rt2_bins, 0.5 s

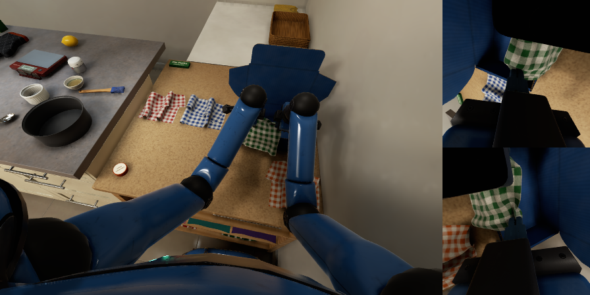R 633 -161 137, 44 7 -89, 89 -10 44, 2. L 642 -46 138, 43 -6 -90, -89 10 -44, 2. Base. Head 7 56. Camera 101 8 731, 55 7 -83, 12 -99 0

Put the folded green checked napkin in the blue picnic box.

0 159 126 106 128 132 127 249 159 125 106 128 131 128 249 128 128 128 128 128
